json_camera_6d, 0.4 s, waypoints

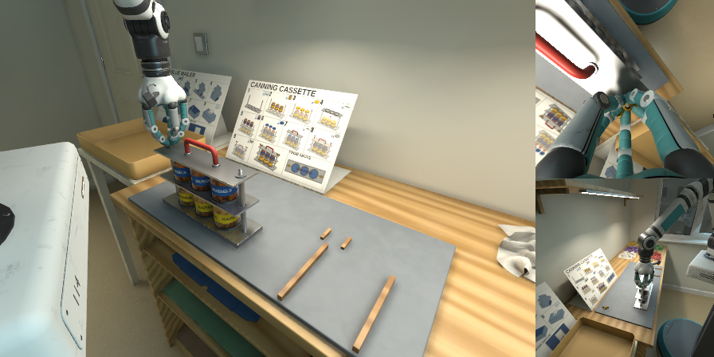R -243 -100 678, 1 87 48, -68 -35 64, 15, tips 0 -9 146, 12 -4 147, 11 16 147, -9 15 147, -11 -2 147. Base. Camera 1252, -1 -88 -48
{"arm": {"position": [-0.243, -0.100, 0.678], "rotation": [-0.729, 0.339, -0.595, -0.685, -0.346, 0.641], "gripper": 0.015, "thumb": [0.000, -0.009, 0.146], "index": [0.012, -0.004, 0.147], "middle": [0.011, 0.016, 0.147], "ring": [-0.009, 0.015, 0.147], "little": [-0.011, -0.002, 0.147]}, "base": [0.000, 0.000, 0.000]}

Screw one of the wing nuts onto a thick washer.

{"arm": {"position": [-0.244, -0.098, 0.676], "rotation": [-0.898, 0.216, -0.384, -0.441, -0.428, 0.789], "gripper": 0.000, "thumb": [0.000, -0.001, 0.142], "index": [0.002, 0.001, 0.140], "middle": [0.003, 0.004, 0.140], "ring": [-0.002, 0.003, 0.140], "little": [0.004, 0.001, 0.138]}, "base": [0.000, 0.000, 0.000]}
